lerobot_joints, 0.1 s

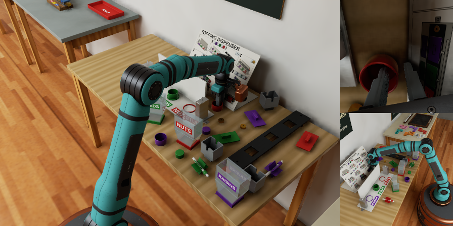R joints -16 23 89 0 67 91, 835 218 29, 0 0 -100, 97 26 0, 25. Base. Camera -52 -683 1000, 41 65 -64, 82 -56 -4
{"j1.pos": -15.8, "j2.pos": 23.3, "j3.pos": 89.4, "j4.pos": -0.1, "j5.pos": 67.0, "j6.pos": 90.7, "grip.pos": 23, "forward.pos": 0.0, "left.pos": 0.0, "turn_left.pos": 0.0}

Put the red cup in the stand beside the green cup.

{"j1.pos": -15.7, "j2.pos": 23.4, "j3.pos": 89.3, "j4.pos": 0.3, "j5.pos": 67.2, "j6.pos": 90.4, "grip.pos": 0, "forward.pos": 0.1, "left.pos": -0.2, "turn_left.pos": 0.0}
